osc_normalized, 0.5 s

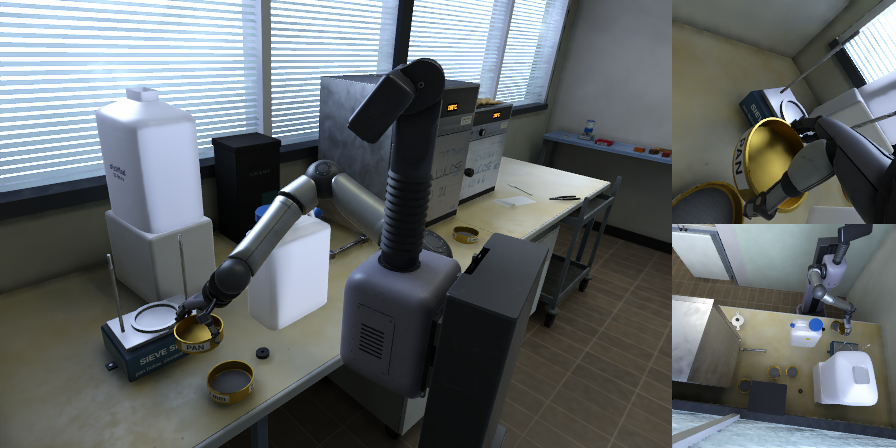R 476 75 138, 3 0 -100, 100 6 3, 81, tips 13 -17 100, 18 97 100, 3 96 102, -11 93 100. Base. Camera -181 571 769, 48 -77 -41, -83 -55 5

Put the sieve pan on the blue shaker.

[0.655, -0.028, 0.018, 0.007, 0.005, -0.102, -1.00, 0.000, 0.000, 0.000, 0.000, 0.000, 0.000, 0.000, 0.000, 0.000, 0.000, 0.000, 0.000, 0.000, 0.000, 0.000]
